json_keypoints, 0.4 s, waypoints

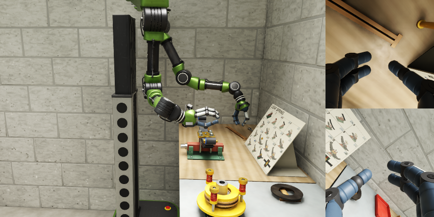R 377 -465 1125, 100 -4 4, -5 -50 86, 23, tips 0 -21 146, 12 20 146, -12 19 147. L 626 80 949, -1 0 -100, 64 -77 -1, 25, tips 0 22 145, 12 -21 147, -12 -20 146. Base. Camera 202 -1606 1435, -5 97 -23, 100 5 1
{"right": {"points": [257.5, -459.6, 1120.4, 378.4, -453.8, 1106.4, 376.2, -475.4, 1143.5], "thumb": [0.0, -20.6, 145.6], "index": [11.5, 19.6, 146.2], "middle": [-11.5, 19.4, 146.9]}, "left": {"points": [627.3, 79.4, 1068.8, 640.9, 62.3, 948.6, 612.0, 97.3, 948.9], "thumb": [0.0, 21.8, 145.4], "index": [11.5, -20.8, 146.7], "middle": [-11.5, -20.5, 146.4]}, "base": [0.0, 0.0, 0.000]}

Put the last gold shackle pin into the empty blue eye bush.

{"right": {"points": [256.8, -459.2, 1120.8, 377.8, -453.3, 1106.7, 375.5, -475.0, 1144.0], "thumb": [0.0, -20.2, 145.6], "index": [11.5, 19.8, 146.2], "middle": [-11.5, 19.5, 146.8]}, "left": {"points": [626.6, 79.8, 1069.0, 640.3, 62.6, 948.8, 611.4, 97.6, 949.1], "thumb": [0.0, 21.6, 146.1], "index": [11.5, -20.7, 146.8], "middle": [-11.5, -20.6, 146.3]}, "base": [83.4, -25.2, 0.000]}
